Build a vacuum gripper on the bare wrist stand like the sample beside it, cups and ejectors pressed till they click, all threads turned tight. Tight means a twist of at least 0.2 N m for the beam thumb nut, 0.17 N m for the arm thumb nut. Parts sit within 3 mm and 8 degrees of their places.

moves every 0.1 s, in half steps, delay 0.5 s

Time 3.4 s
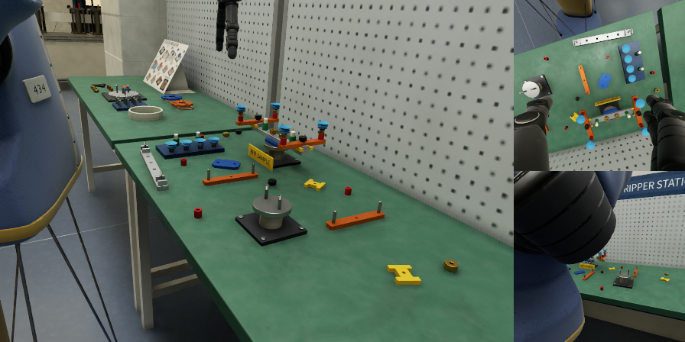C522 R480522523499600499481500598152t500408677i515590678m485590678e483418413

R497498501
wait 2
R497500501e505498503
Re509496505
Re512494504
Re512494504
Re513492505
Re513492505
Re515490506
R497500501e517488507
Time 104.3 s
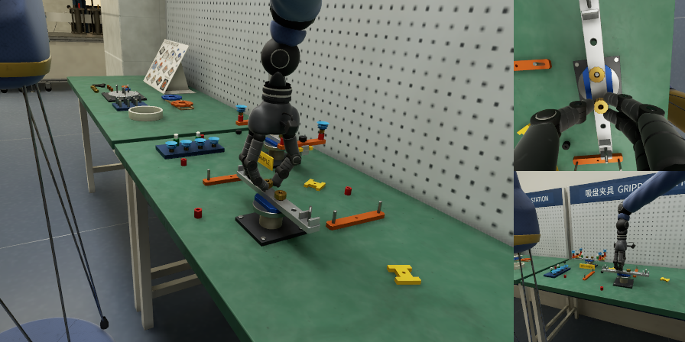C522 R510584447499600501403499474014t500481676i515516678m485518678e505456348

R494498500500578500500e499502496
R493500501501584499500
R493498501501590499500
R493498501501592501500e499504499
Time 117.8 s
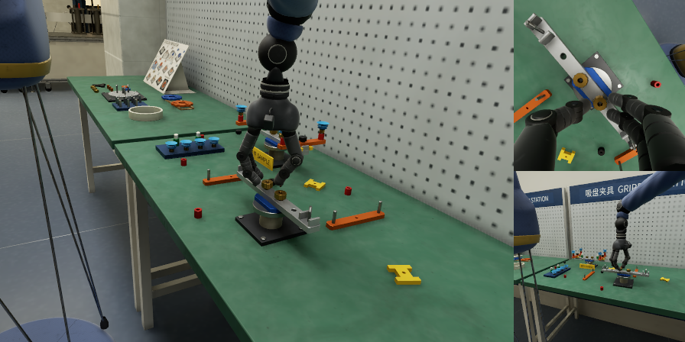C522 R510583447500600500401500511027t500475677i515524678m485524678e505455348

R496498501500404500500
R496496501500404500500e499494499
R496496501499404499500
R496496501499404499500
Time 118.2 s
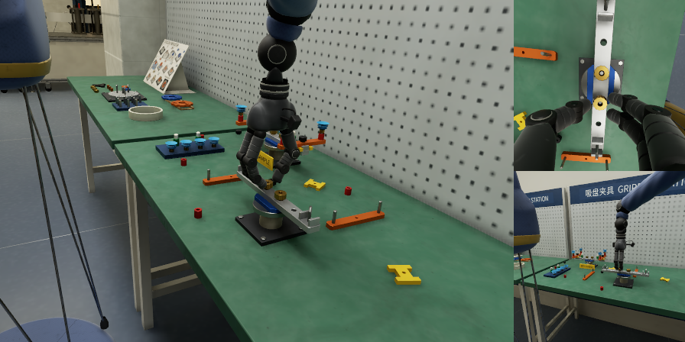C522 R510583447500600500418500443027t500475677i515524678m485524678e506453349

R497498500500404500500e499492499
R496500498500404500500
R496502498500406500500
R496504498499406501500
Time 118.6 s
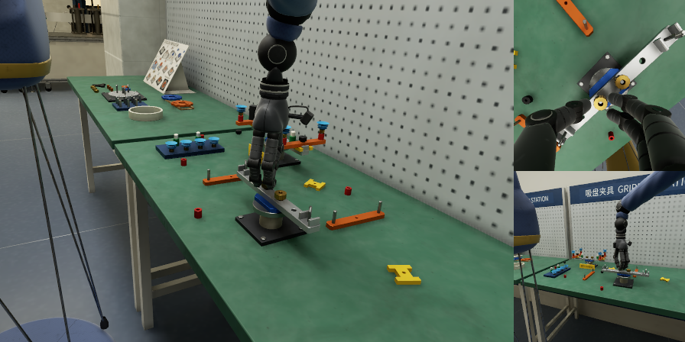C522 R509583447500600500478500402027t500475677i515524678m485524678e506452350

R497504500499408501500e501498504
R496504501500422500500
R499500501500442500500
R497498500499470499500
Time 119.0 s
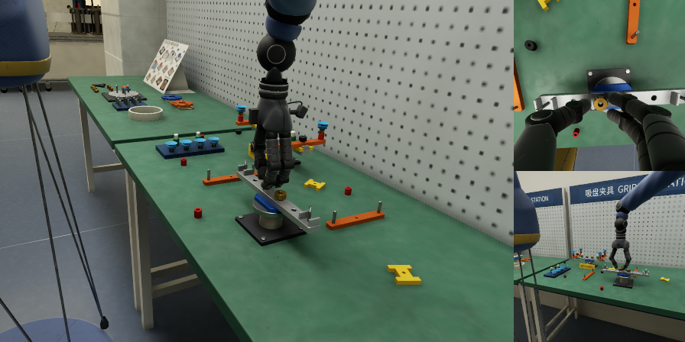C522 R509583447500600500549500413027t500475677i515524678m485524678e506450351

hold
hold
Rt500501500m500499500
Rt500505500i500496500m500495500
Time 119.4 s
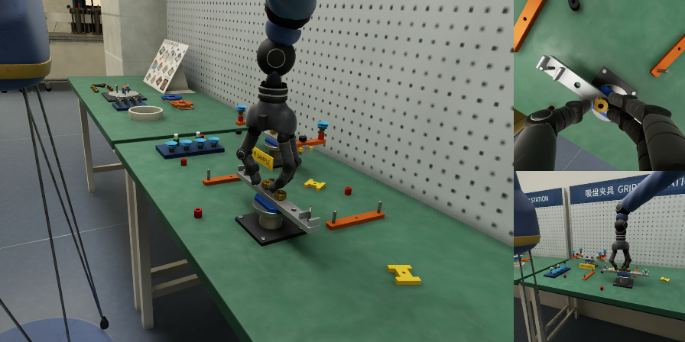C522 R509585447500600500592500461027t500475677i515524678m485524678e507450351

Rt500505500
Rt500505500i500496500m500495500
R496496501500502500500t500505500i500496500m500495500
Rt500500499i500496500m500495500
R497498500500504500500t500504499i500498500m500497499
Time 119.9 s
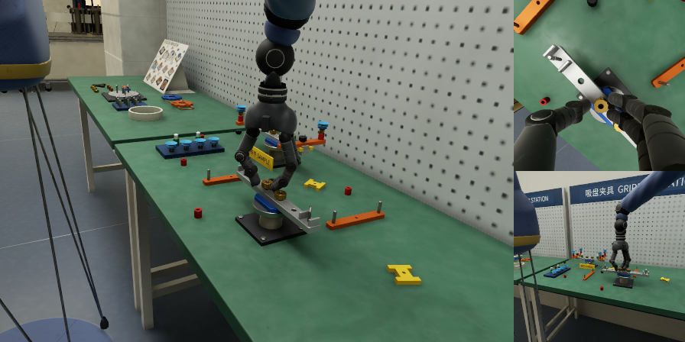C522 R509585447500600499597500474026t500475677i515524678m485524678e507450352

R497498500500510500500t500511495i500493497m500492496
R496496501500520500500t500518492i500488495m500488494e499496496
R497496503501538499500t500519491i500486494m500486494
R497496503501556499500t500518492
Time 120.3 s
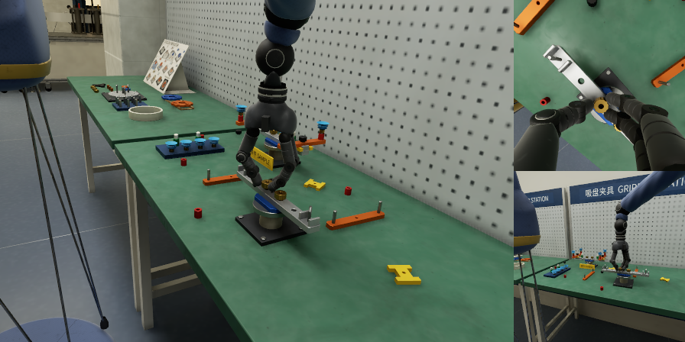C522 R509585447500600499596500473017t500480677i515520678m485518678e507450352

R499494501500574500500i500487495
R500496503500588500500e497508494
R499496501501594499500
R499494501501596499500e496506493
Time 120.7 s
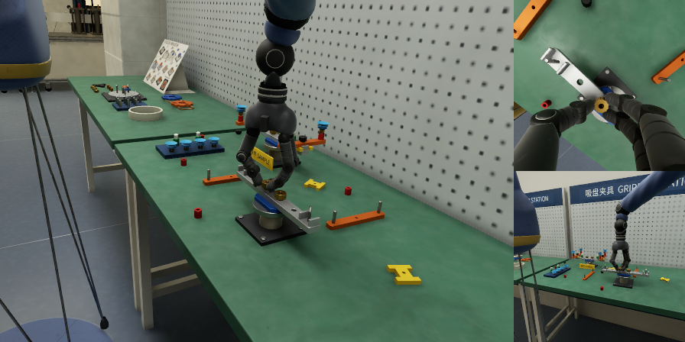C522 R509585447500600500594500465013t500481676i515519678m485517678e507450352

R499496501500596500500
R499496501500596500500
R499494501501596499500e495508491
R499496499501598499500
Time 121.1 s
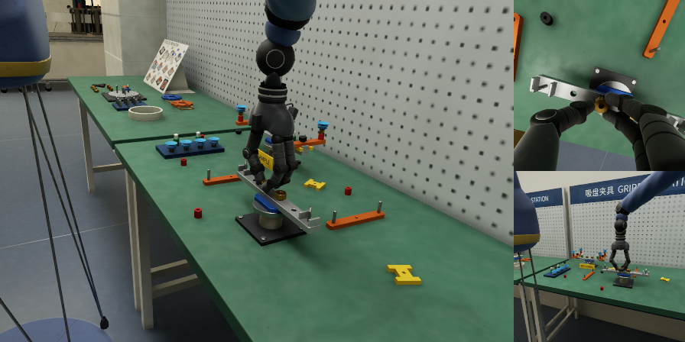C522 R509585447500600500563500422013t500482676i515518677m485516677e507451351

R499496499500598500500
R499496499500596500500
R497496500501596499500
R497496500501598499500
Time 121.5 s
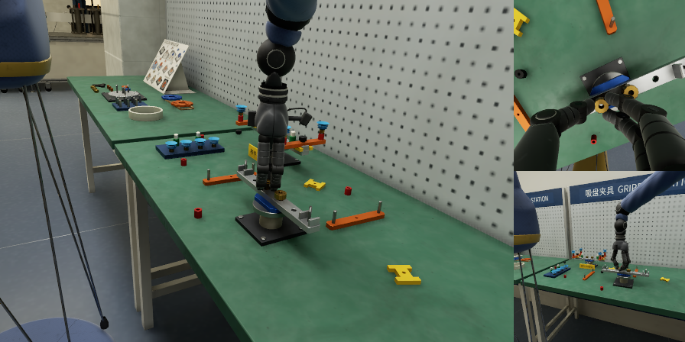C522 R509585448500600499495499400013t500482676i515518677m485516677e507453351

R496496498500598500500
R496496498500596500500
R496496498500596500500
R496496498501598499500e500486497
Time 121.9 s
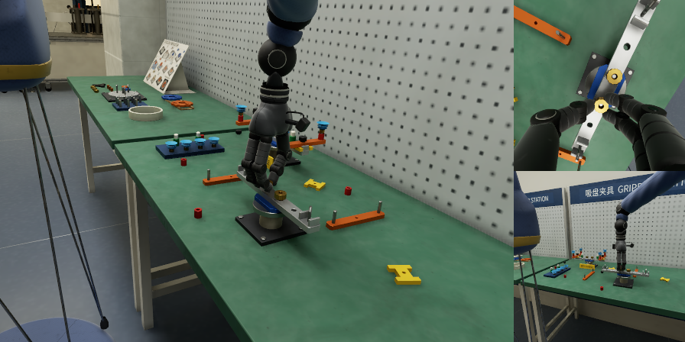C522 R510585447500600500430500429013t500482676i515518677m485516677e506455350

R496496498501596499500
R494496500500594500500
R494496500500594500500e497508491
R494496500501594499500
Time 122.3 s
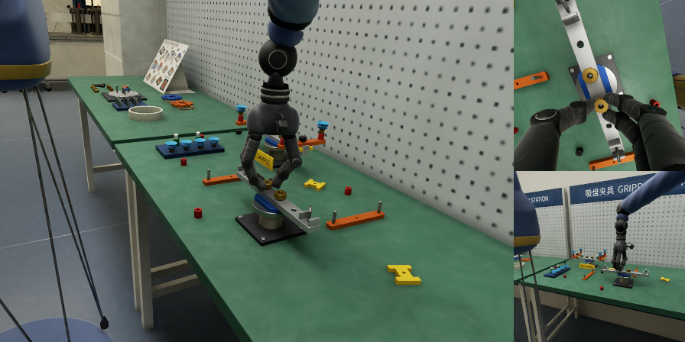C522 R510585447500600500400500495013t500482676i515518677m485516677e505458348

R494496500501592499500
R494496500500592500500e497506494
R493496501501594501500
R493496501500594500500e497504494
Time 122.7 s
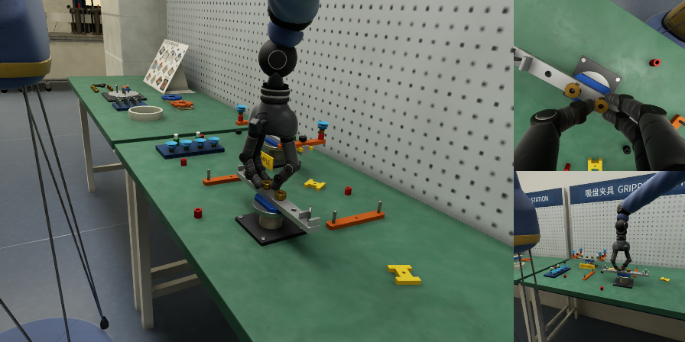C522 R510585447500600500422500563013t500481676i515518677m485516677e505457348

R493496501500592500500
R494496503500592500500
R494496503501592499500e496504493
R494496503501594499500
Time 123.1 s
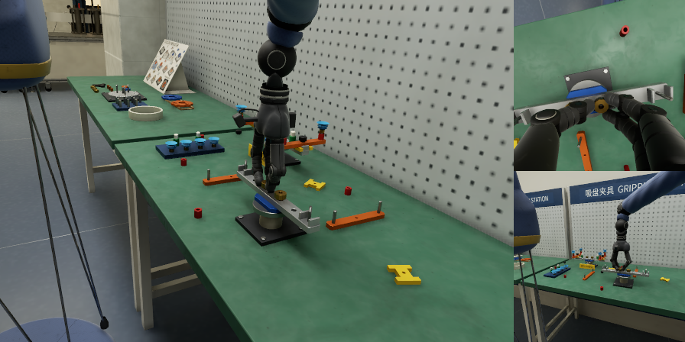C522 R510585446500600500481500598013t500482676i515518677m485516677e504459347

R494496503500594500500
R496496504500584500500e499506496
R496496504500568500500
R497494503500542500500
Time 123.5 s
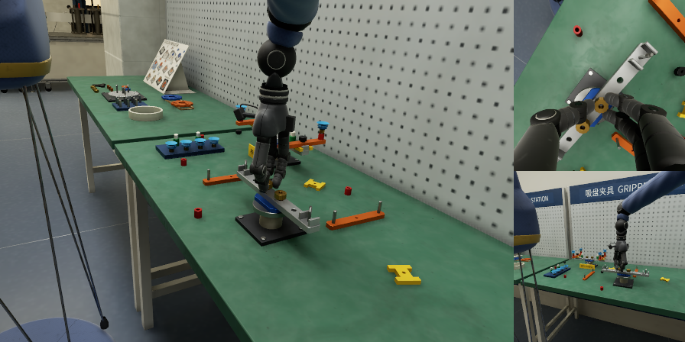C522 R510585446500600500550500587013t500482676i515518677m485516677e504460347

R497496503500518500500
hold
hold
R497496500500496500500t500513496i500491497m500491497
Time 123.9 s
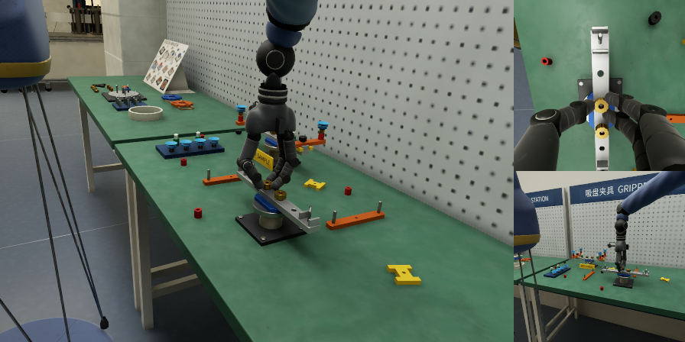C522 R509585446500600500593500536013t500482676i515518677m485516677e504461347

R497494500500490500500t500504499i500497499m500497499
R499494501500478500500t500499500i500501500m500501500
R499492501500462500500t500498500i500502500m500502500e497494494
R499490501500436500500t500497500i500503500m500503500e497492494
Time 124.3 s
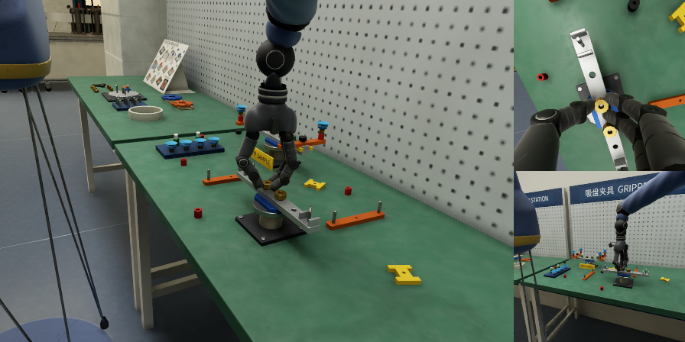C522 R509585447500600499599500517013t500482676i515518677m485516677e504461347

R499488501500414500500t500498499m500503499e497490494
R499490501500406500500t500498499m500503500e497494497
R500492500499404499500m500503500e499494499
R499494499499404499500t500498500i500501500e497496497
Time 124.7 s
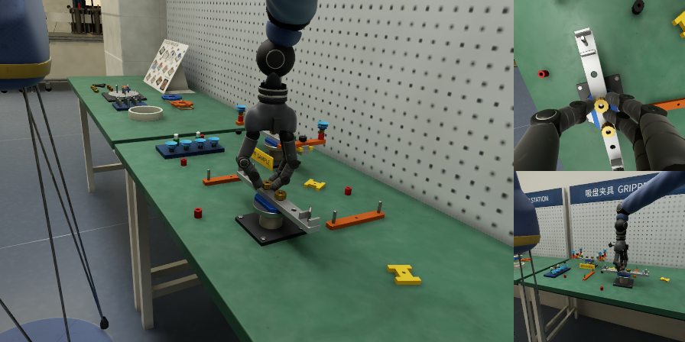C522 R509585446500600500597500525015t500480677i515519678m485517678e504461347

R497496500500404500500m500502500
R499496501500404500500i500502500e497496497
R499498501500404500500
R500496503499404499500t500499501e500496503
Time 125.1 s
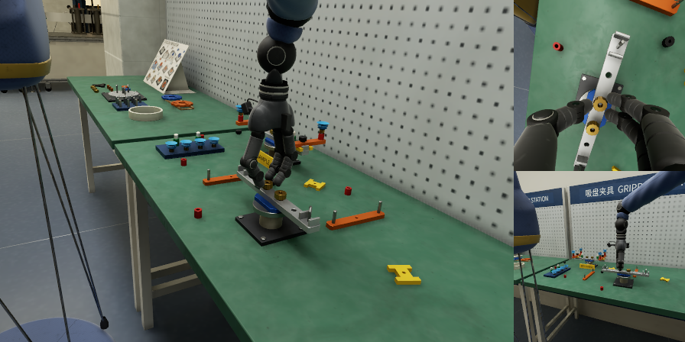C522 R509583447500600500567500575022t500477676i515522678m485521677e504459347

R499496501497404500500m500501501
R499496501497404500500e501494501
R499498501500404500500
R497498503500404500500e500496497
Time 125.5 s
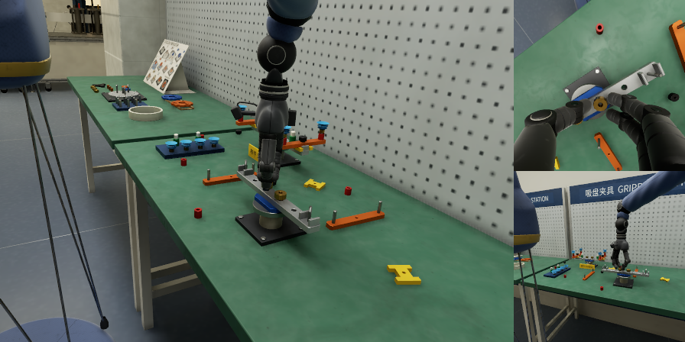C522 R510583446500600500500500600025t500475676i515523678m485523678e504458347

R497496503500404500500
R497496503500404500500e500492500
R497498503499404499500
R497496503499404499500
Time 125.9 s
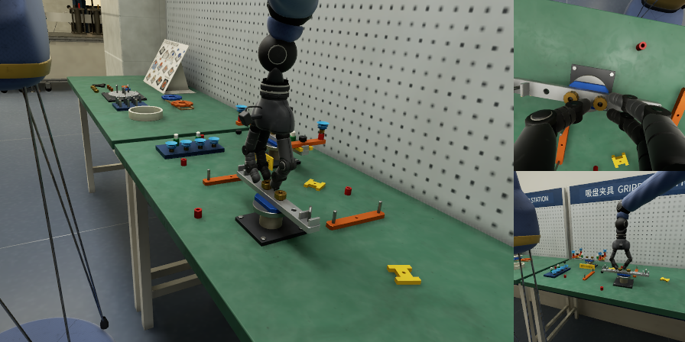C522 R510583447500600500433500574027t500474677i515524678m485524678e505457348

R497496503500404500500e499496499
R496498501500404500500
R496496501499404499500
R496496501497406500500e503490503
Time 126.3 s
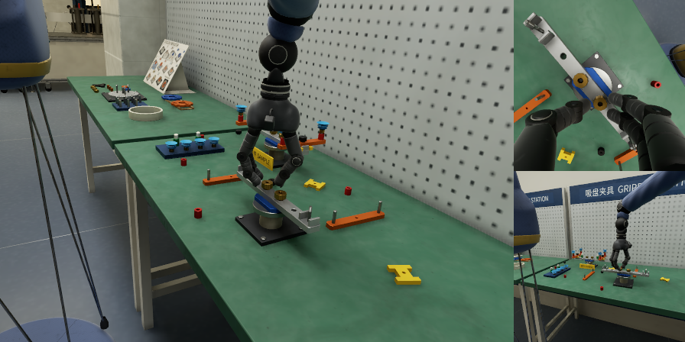C522 R510583447500600500401500511027t500474677i515524678m485524678e505455348

R496498501499404501500
R496498501500404500500
R494500500500404500500e497500497
R496496501500404500500
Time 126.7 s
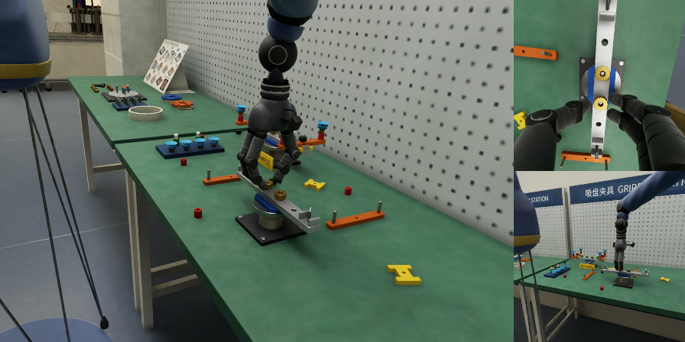C522 R510583447500600500419500442027t500474677i515524678m485524678e505454349

R496496501500404500500e499494499
R497496500500404500500
R496502498499406499500
R496506498499406499500e500498500
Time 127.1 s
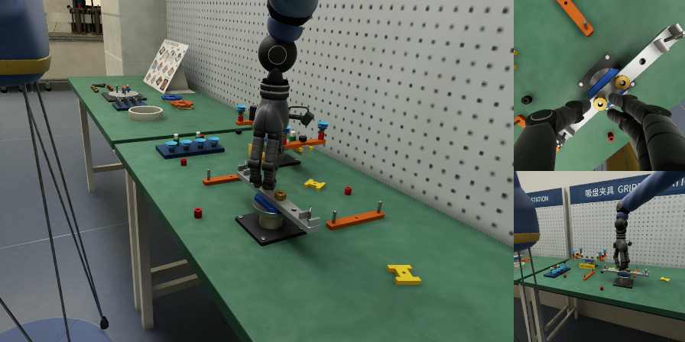C522 R510583447500600500478500402027t500474677i515524678m485524678e506453350

R497504500500410500500
R499502501500424500500
R497502500500442500500
R497500500500468500500
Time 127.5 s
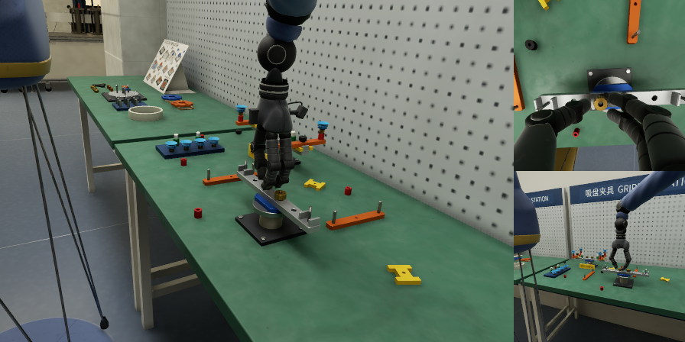C522 R509583447500600500549500413027t500474677i515524678m485524678e506451350

R497498500500490500500e500498503
hold
hold
R494496500t500505500i500497501m500495500
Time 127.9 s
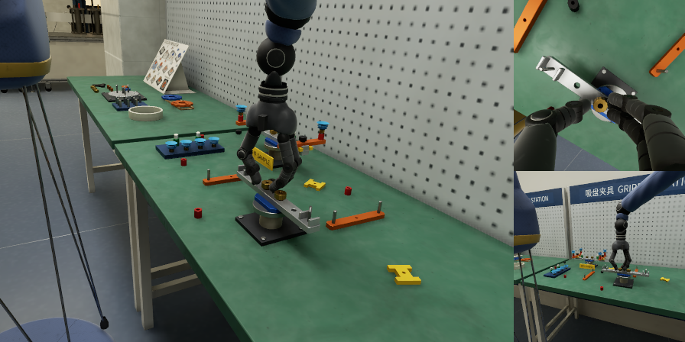C522 R509585447500600500592500461027t500474677i515524678m485524678e506451351

Rt500506500i500496501m500494500
Rt500506500i500495500m500494500
R496498501499502499500t500506500i500494500m500494500
R497498503499504499500t500500499i500497500m500494500
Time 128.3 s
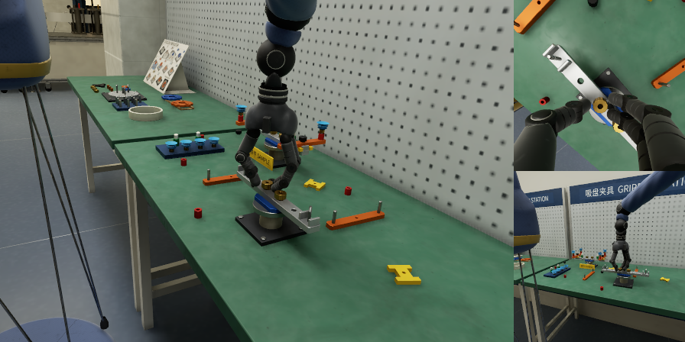C522 R509585447500600500597500475027t500474677i515524678m485524678e507450351

R499498501500504500500t500502499i500498499m500498499
R499498501500510500500t500509496i500493497m500494497
R496498501500518500500t500517493i500489495m500489495
R497496503500538500500t500516494m500490496
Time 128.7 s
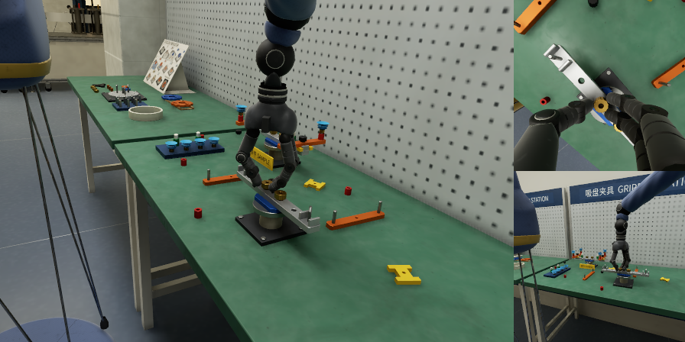C522 R509585447500600500597500475018t500479677i515521679m485519679e506450351

R499496501500558500500m500490496
R499496501500574500500t500515494i500489496m500489496e497506494
R499496501501586499500t500517493i500487496m500487495
R499496501501592499500t500519492i500486495m500486495e496506493
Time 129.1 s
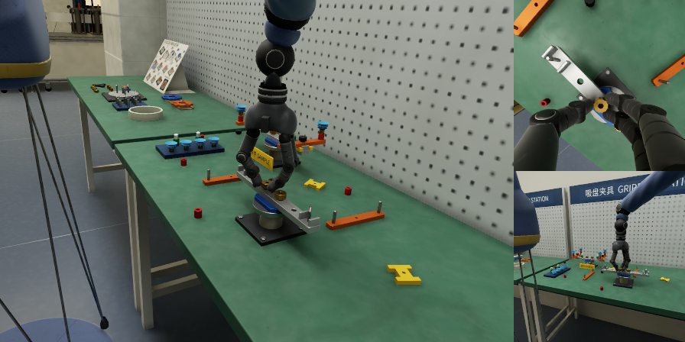C522 R509585447500600500595500470015t500480677i515519678m485517678e507450351

R499496501500594500500t500520492
R499496501500594500500
R499496501501594499500
R499496501501594499500e496502496
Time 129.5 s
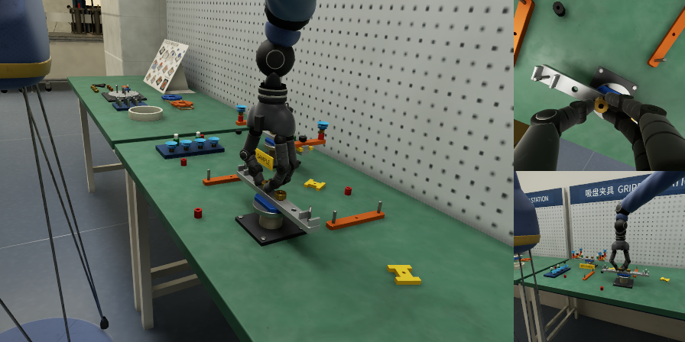C522 R509585447500600500576500435013t500481676i515518678m485516678e507451351

R499496499500594500500
R499496499500596500500
R499496499500596500500
R499496499501596499500e496506493
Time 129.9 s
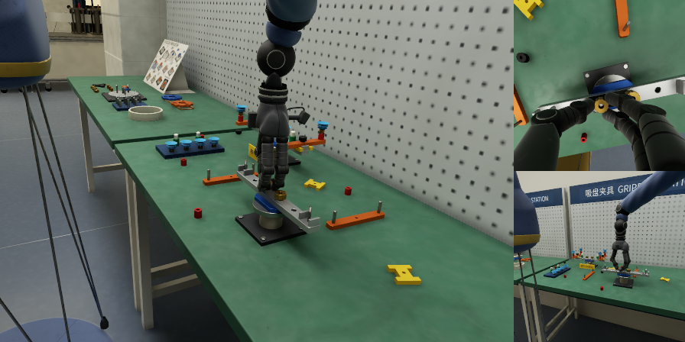C522 R509585447500600500515500401013t500482676i515518678m485516678e506453351

R497496500501596499500
R496496498500598500500
R496496498500598500500e497508494
R496496498500596500500
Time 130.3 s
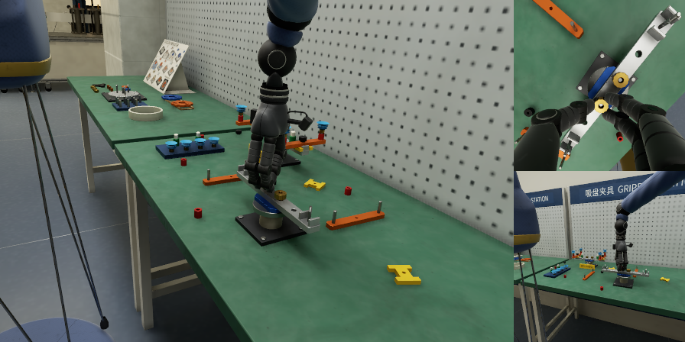C522 R510585448500600500446500416013t500481677i515518678m485516678e506454350

R496496498500594500500e497504494
R496496498500594500500
R494496500500592500500
R494496500501592499500e495508491
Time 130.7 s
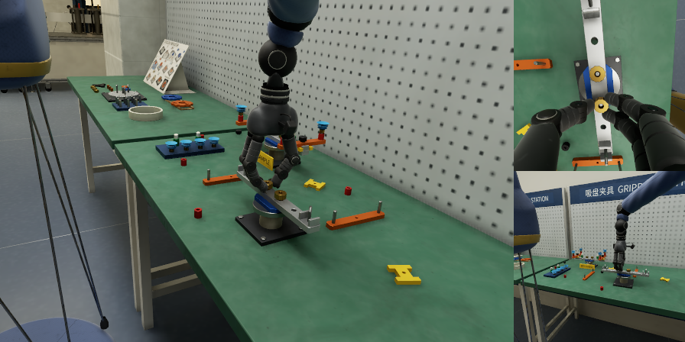C522 R510585447500600500404500473013t500481677i515518678m485516678e505456349

R494496500501592499500
R494496500500594500500
R494496500500594500500e497504494
R494496500500594500500
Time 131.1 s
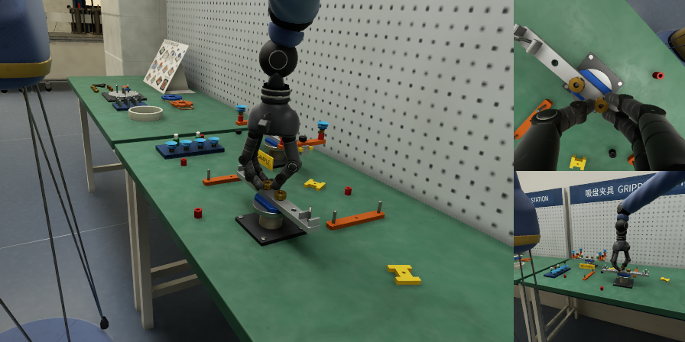C522 R510585447500600500410500544013t500482677i515518678m485516678e505457348

R493496501500594500500
R494496503500592500500e497508494
R494496503501592499500
R494496503501592499500e496504493
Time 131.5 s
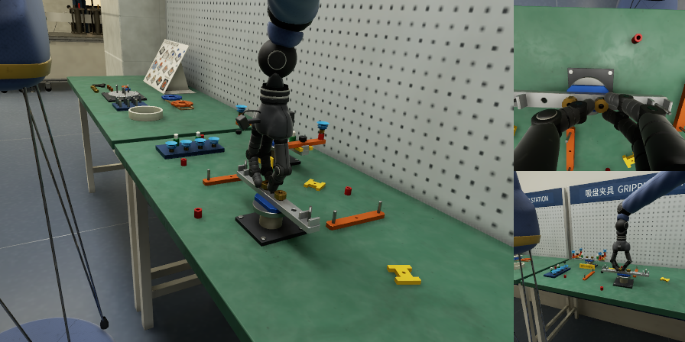C522 R510585446500600500460500592013t500482677i515518678m485516678e504459347

R494496503500594500500
R496496504500594500500
R496496504501588499500e496506493
R496496501501572499500
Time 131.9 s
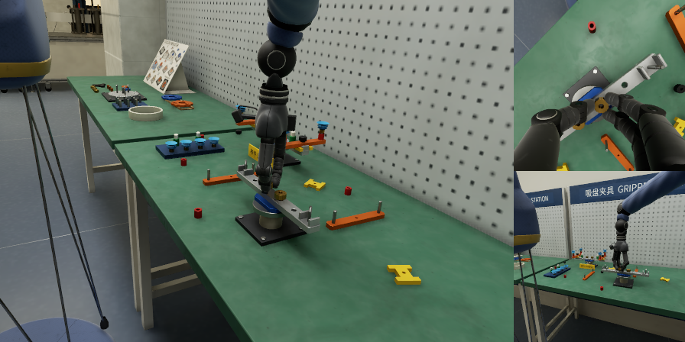C522 R510585446500600500530500595013t500482677i515518678m485516678e504460347

R497496503500552500500
R499496501500526500500
Rm500485494
hold
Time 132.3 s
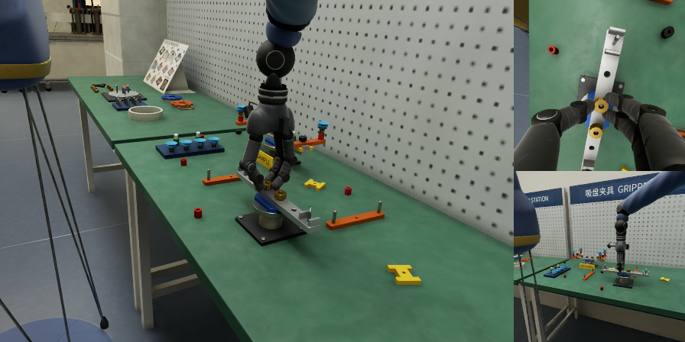C522 R509585446500600499585500553013t500482677i515518678m485516678e504462347

hold
R499496501500496500500t500512495i500491497m500491496
R499496501500492500500t500502499i500498499m500498499
R499494501500480500500t500499500i500501500m500501500
